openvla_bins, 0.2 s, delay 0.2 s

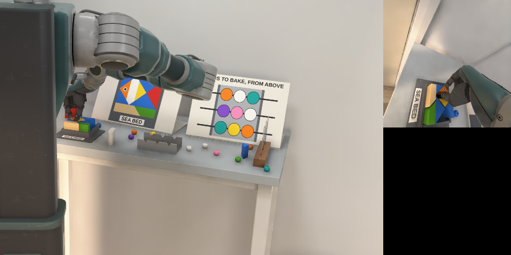R -368 -32 1711, -10 92 39, -79 -31 53, 1, tips 15 35 124, 16 58 125, 7 45 63, -10 42 56, -22 42 51. Base. Camera 606, 6 -94 -33

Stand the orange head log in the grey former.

128 127 128 128 128 128 12 128 127 128 128 130 128 128 128 128 128 128 128 128 128 128 128 128 128
